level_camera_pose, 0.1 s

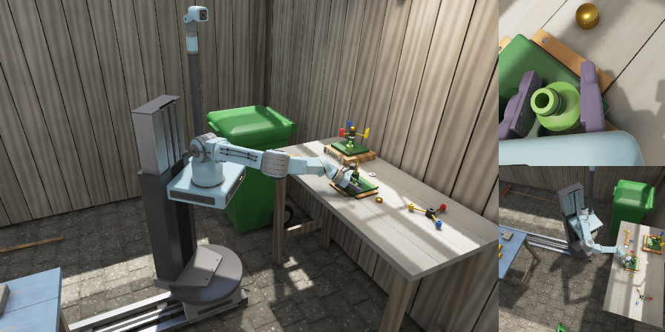R 485 790 1244, 85 43 -30, -33 0 -94, 41. Base. Camera 832, 0 48 88, 100 0 0
R621697561585543470467500406041 B500500500

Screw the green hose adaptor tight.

R618698563585543470467501406041
